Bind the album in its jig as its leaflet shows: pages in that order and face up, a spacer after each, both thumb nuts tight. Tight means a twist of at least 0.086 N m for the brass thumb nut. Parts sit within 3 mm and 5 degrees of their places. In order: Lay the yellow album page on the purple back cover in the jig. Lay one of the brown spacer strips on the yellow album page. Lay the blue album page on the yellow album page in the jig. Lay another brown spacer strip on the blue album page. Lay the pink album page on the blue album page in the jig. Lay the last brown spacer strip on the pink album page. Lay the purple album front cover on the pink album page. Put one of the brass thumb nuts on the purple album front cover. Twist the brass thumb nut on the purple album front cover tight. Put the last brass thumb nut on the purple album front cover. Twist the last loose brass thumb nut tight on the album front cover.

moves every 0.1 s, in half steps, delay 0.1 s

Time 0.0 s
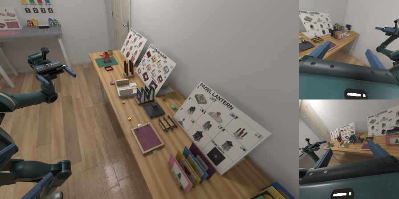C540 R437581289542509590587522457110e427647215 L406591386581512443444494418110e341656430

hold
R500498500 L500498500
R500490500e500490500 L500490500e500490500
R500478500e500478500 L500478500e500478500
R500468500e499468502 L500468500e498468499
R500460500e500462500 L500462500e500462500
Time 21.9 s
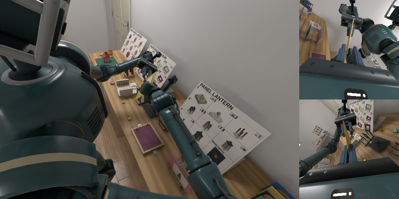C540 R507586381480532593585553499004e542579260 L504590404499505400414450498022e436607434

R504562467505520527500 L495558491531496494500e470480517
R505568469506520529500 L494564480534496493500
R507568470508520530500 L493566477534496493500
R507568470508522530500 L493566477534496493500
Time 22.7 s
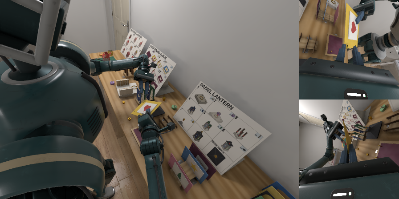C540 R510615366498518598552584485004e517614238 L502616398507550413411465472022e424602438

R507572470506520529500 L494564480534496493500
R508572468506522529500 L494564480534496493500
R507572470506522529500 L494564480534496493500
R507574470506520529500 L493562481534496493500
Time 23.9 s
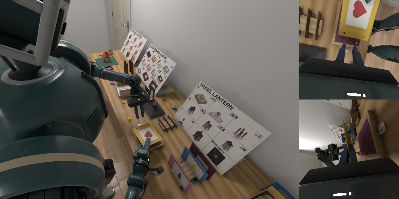C540 R513652353521512597507599486004e483628229 L499650387521589459412499453022e417605436

L500500500
hold
hold
hold
R501506516502500501500
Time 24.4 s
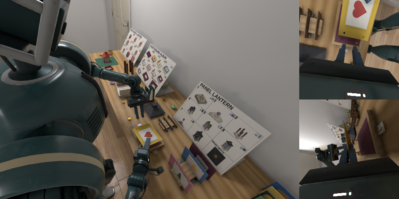C540 R513652353521512597507599486004e483628229 L499650387521589460412500453022e417605436

R502512529
R503512532
R501510527500502500500
R500508515
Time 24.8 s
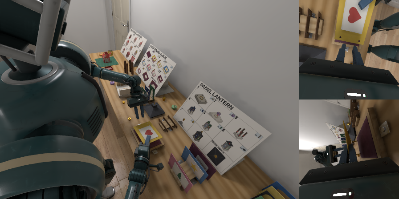C540 R514654359521512597507599487004e484630234 L499650387521589460412500453022e417605436

R500506504
R500506500
R500506500
R500506500
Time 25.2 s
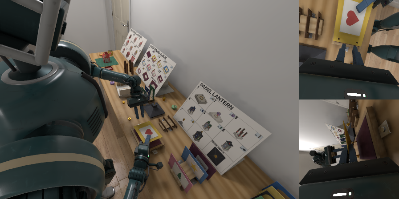C540 R514656360522512597507599486004e483632236 L499650387521589460412500453022e417605436

R500508500
R500510500
R500510500
R500506500
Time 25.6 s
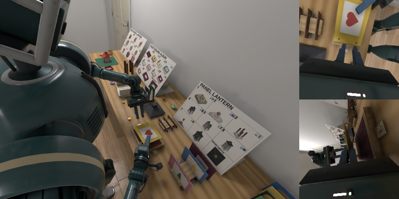C540 R514658360522512597507599487004e483632237 L499650387521589460412500453022e417605436

hold
hold
R499508502492500494500 L519504498
R499514502484500491532 L541506497502500501500
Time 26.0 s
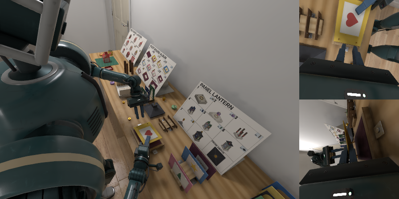C540 R514659360522512597507599486004e483632237 L499651387521589460412500453022e417605436

R499510502 L563510496
R499502502496500498500 L579514496502500501500
R500502500 L588514496502500501500
R500500500 L588514496502500501500
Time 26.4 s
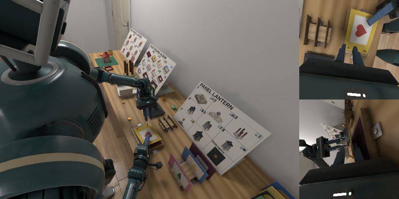C540 R513660361523518596511597479030e482632237 L514653386520590461412500453022e429611432

L588514496
R501498498 L586514495503500499500
R506498487 L566510495
R513498475 L545506498503500499500
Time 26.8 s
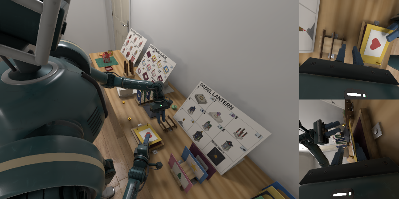C540 R514660360523518596511597479036e482632237 L533656385520590462411500454022e447614425

R522496462 L524504500
R526492453 L511502501
R522478457 L504500500
R516460470
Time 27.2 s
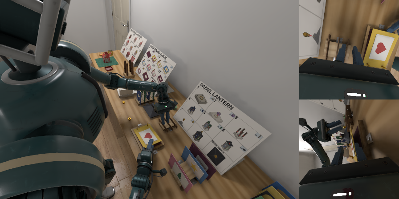C540 R518659352523518596511597479036e485628230 L538657385520591462411500454022e453614422

R511436485
R507418494
R503412499e502490486
R503414499
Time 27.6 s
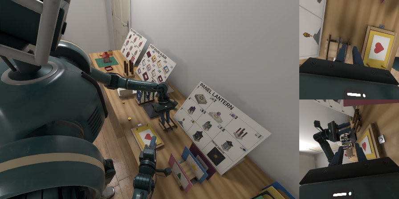C540 R520644349523518596511597479036e488623224 L538657385520591462411500453022e453614422

R501434498
R503452499
R502476501
hold
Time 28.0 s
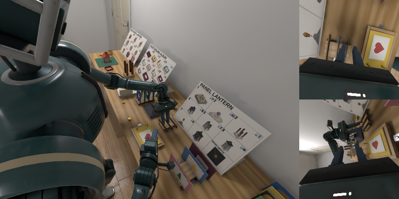C540 R520631348522518596511597479036e489622222 L538657385520590462411500453022e453614422

R500498500
hold
L502506496
L509536484502498501500e508516477
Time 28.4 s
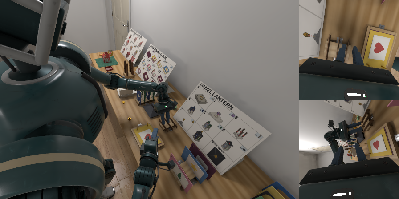C540 R520630348522518596511597479036e489622222 L538657385520591463412500453022e453614422

L517564473
L516560474
L511538485501498498500
L505518494
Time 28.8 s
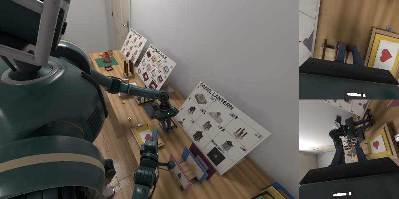C540 R520630348522518596511597479036e489622222 L541668380520591463412500453022e456617417

hold
hold
L500500500500500500478
hold
hold
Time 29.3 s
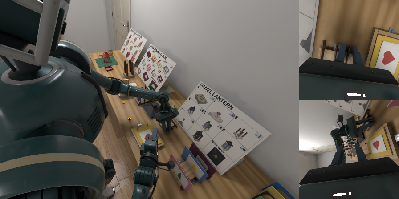C540 R520630348522518596511597479036e489622222 L541669380521591464412501452022e456618416

hold
hold
hold
hold
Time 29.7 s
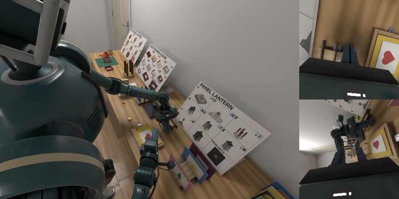C540 R520630348522518596511597479036e489622222 L541669380521591464412501452003e456618416

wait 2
Re512494497
Re524488496
Re526486496
Re524484496
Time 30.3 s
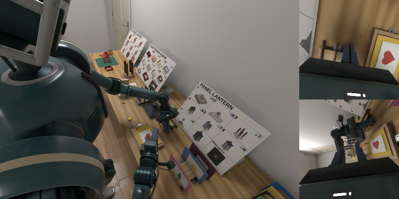C540 R520630348522518596511597479036e492621222 L541669380521591464412501452003e456618416

Re523484497
R501500503500502500505e517492501 L500496500
R498498510498504499500 L500490500
R492496516496506500500 L500484500
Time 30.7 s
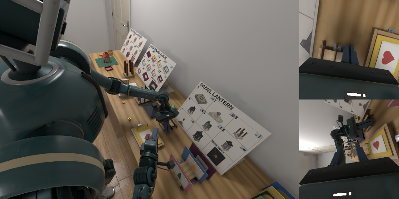C540 R520630349523518596511597479041e496618221 L541668380521591464412501452003e456618416

R491496524492510498497 L500478500
R488498530492512498500 L500470500
R488496530492512498500 L500458500
R488496530491512500500 L500442500
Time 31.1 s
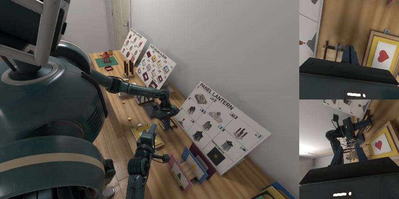C540 R518630355530523593510596473038e494623228 L541663380521591464412501452003e456617417

R488496530491512500500 L502420501
R488496530491512500500 L499416502497498503500
R488496530492512498500 L495428502494492504500e505488509
R488496530490512498500 L489448504489484506500
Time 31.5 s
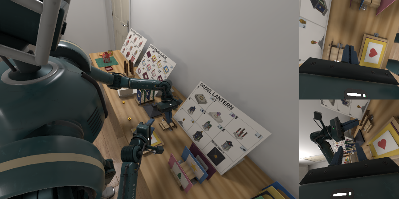C540 R515629361538529588507594466038e490630238 L541646380521590463413500451003e458612421

R488496532489512499500 L485468504483476508500
R488496532491512500500 L482480505481474509500
R488496530492514498500 L481486507481474509500
R487496529492514498500e487512558 L481486507481472509500
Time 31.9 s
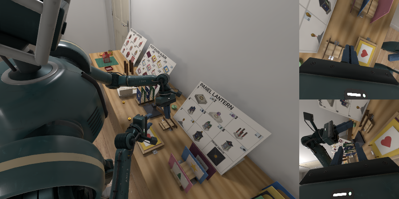C540 R513628368546535582505591459038e485635251 L537639381523587456423488437003e455613422

R486494531491512500500e497506558 L481486507480472511500
R488494530491512500500e505502557 L483484508480472511500
R487496529491512500500e512498556 L484484506481472509500
R487496529492512498500e509496557 L482484505481472509500
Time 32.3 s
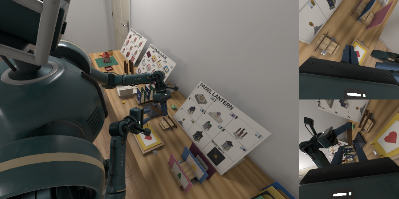C540 R510627375554540574501588452038e484637264 L533636383527581448439472425003e448614424

R487496529492512498500e502496558 L481484507481474509500
R487496527491510500500e504494553 L482484510481474509500
R491496520494506499500e510492540 L483484508481472509500
R495498511497504501500e509494524 L486486507481476509500
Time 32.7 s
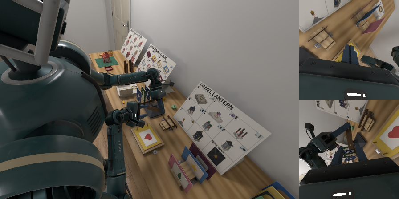C540 R507626381560544567497585447038e485636276 L529633385533575442458457420003e441616425

R497500505 L489490504486482507500
L492494503492490503500
R500500500498500499500 L497498503497494501500
R500500500
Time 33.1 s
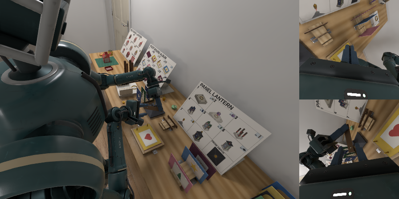C540 R506626382561545566496584446038e486635280 L527631386537571440470448420003e436617425

L500500500
hold
hold
R512512517
R523524532
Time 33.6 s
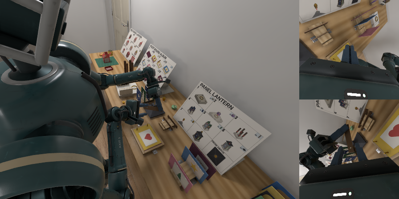C540 R507627382561545566497584446038e486635280 L527631385537571440470448420003e436617425

R525526538
R522522534
R522520528501500498500
R520516523
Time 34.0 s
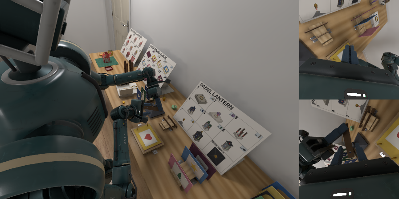C540 R512632390561545566496584446038e488634284 L527631386537571440470448420003e436617425

R512508512
hold
R500500500
R500500500500500500462
hold
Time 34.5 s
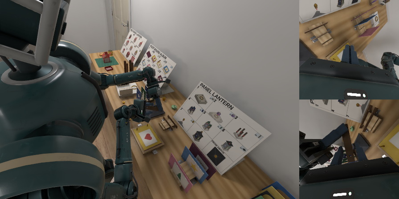C540 R514633392561544566497584446038e489633285 L527631385537571440470448420003e436617425

hold
hold
hold
hold
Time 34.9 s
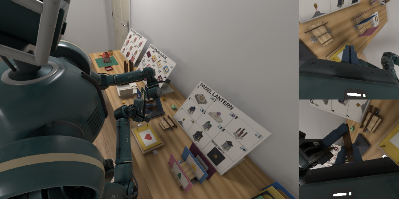C540 R514633392561544566497584446021e489633285 L527631385537571440470448420003e436617425

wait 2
L500498500499500502520
hold
L500500500500500500500
hold
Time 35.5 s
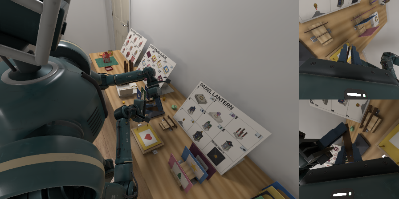C540 R514634392561544566497584446021e489633285 L527630385537571440470448420018e436617425

hold
hold
R502504496 L493488510
R505512489497498501500 L483468527
R505520485493496501500 L478454538
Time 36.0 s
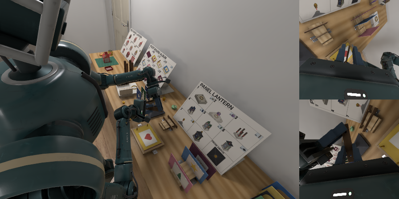C540 R515634392561544566497584446021e489633285 L527630386537571440470448420023e435617425

R504524482487492500500 L475452541
R499524484480488500500 L481464531
R492520490473484501500 L492482514
R491516491471482500500
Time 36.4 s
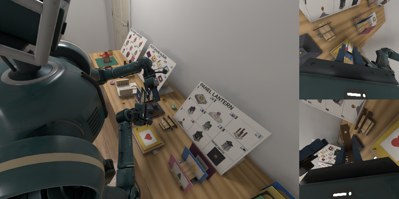C540 R515639388557551565500579438021e492633281 L522620394537571440470448420023e432612431

R488514492471482502500 L500500500
R488514492469482501500
R488514492469480501500
R489516491469482501500
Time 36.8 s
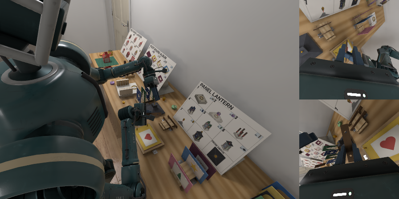C540 R513642387549565559509563423021e497631284 L521620394537571440470448420023e432612431

R487514490471482502500
R487514490471482502500
R489514491469482501500
R489514491470482499500
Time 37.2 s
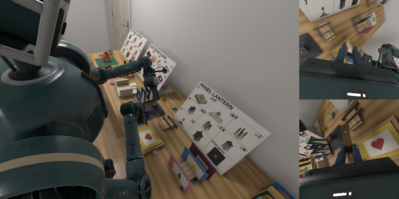C540 R510645384540578549520544413021e500628288 L521620394537571440470448420023e432612431

R487514490470482499500
R490512489469482501500
R490512489469482501500
R490514489471482502500
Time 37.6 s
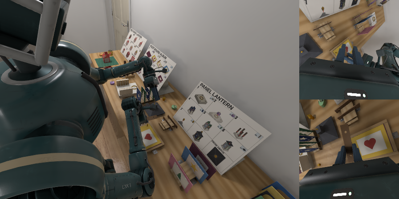C540 R508648382535587534533523408021e503624293 L521620394537571440470448420023e432612431

R490518489473482501500
R492524490476486500500
R494532493482490501500
R497532497488494501500
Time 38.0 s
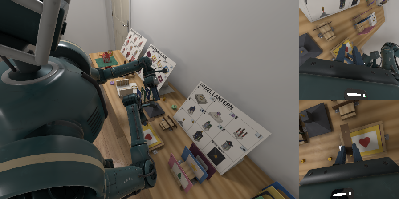C540 R505652380531593520544504410021e504621298 L521620394537571440470448420023e432612431

R498526499
R498518499
R500510500
R500504500
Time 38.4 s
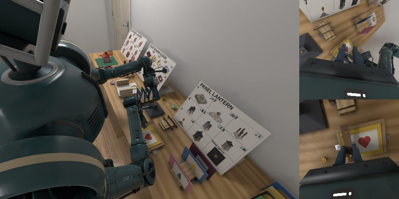C540 R505658379530594515546500411021e503621299 L521620394537571440470448420023e432612431

hold
hold
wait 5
R490508507501498498500
R481516513
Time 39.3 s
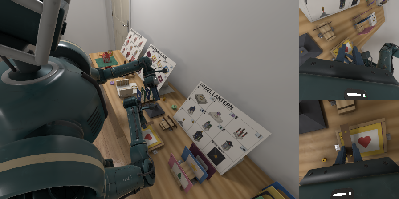C540 R505658379530594516546500411021e503621298 L521620394537571440470448420023e432612431

R479516517501500498500
R483514512501500498500
R490510507
R497506503
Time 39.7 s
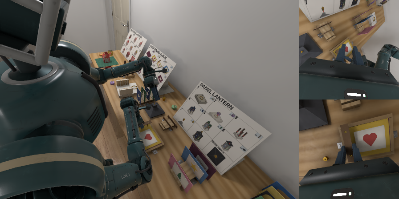C540 R501662382531594516547500412021e500622301 L521620395537571440470448420023e432612431

R497504501
R500504500
R500506500
R500506500
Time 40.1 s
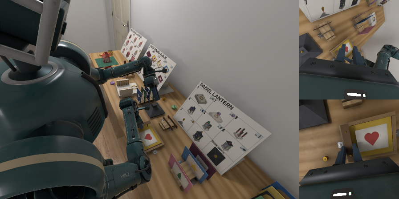C540 R501663383531594517547500412021e500622301 L521620394537571440470448420023e432612431

R500508500
R500508500
R500508500
hold
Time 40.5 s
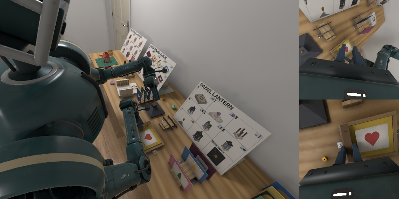C540 R501664383531594516547500412021e500622301 L521620394537571440470448420023e432612431

hold
hold
R500508500
R500516500501500498515
R501514498501500498512
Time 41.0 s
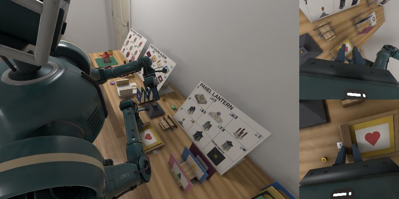C540 R501665383531594517547500412021e499622301 L521620394537571440470448420023e432612431

R500506500500500500500
R500500500
hold
R500500500
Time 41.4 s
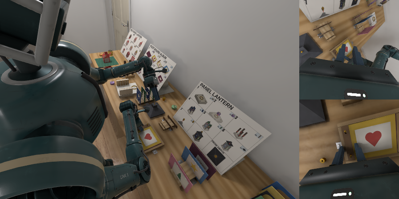C540 R501667382532593517547500412033e499623300 L521620394537571440470448420023e432612431

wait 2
R500488500
R500476500 L502500496
R502462501 L511504481503506497500
R502454496 L524508463509512495500
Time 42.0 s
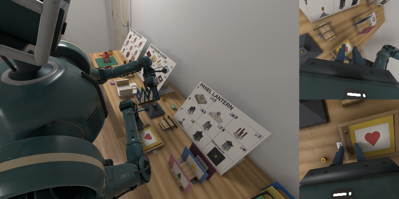C540 R501665382532593517547500412033e500622300 L522620394537571440470448420023e432612431

R508464482 L538514441514520493500e557512476
R518480462 L547518422519526491500e574514468
R528484440504496500500 L551520413520528489500e578508463
R535484424509494500500 L552520416520528489500e577502461
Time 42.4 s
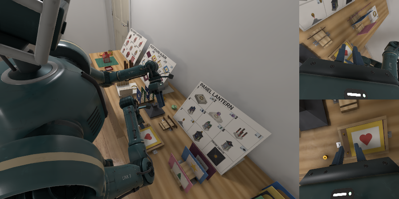C540 R502657378532593517547500412033e503622298 L529623382532575442456458421023e444614426

R538488418515490500500e534516388 L552518416520528489500
R539492419521484503500e531510369 L550518415520528489500
R541494420525482503500e528498357 L550518415520526489500
R541496420526482501500e520484351 L551518418520526489500
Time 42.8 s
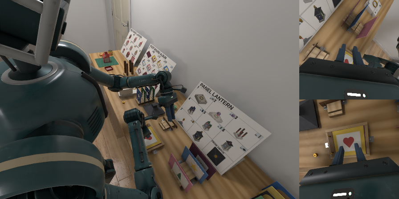C540 R510654361529591530554510417033e511625274 L540627363527581448437474427023e461614416

R538496421526480501500e510470348 L551518418520528489500
R539494419526480501500 L552518416520528489500
R539494419526480501500 L554518417520528489500
R536496422526480501500 L552518420520526489500
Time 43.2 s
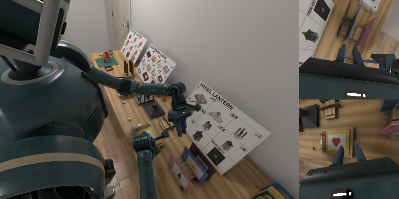C540 R519652344523583552565526429033e513618241 L551631345523587456421490439023e477609404

R529496436522484501500 L539514439515520491500
R522494453515488500500 L526508457510514493500
R513496477508494502500 L514504478504508495500
L509502491
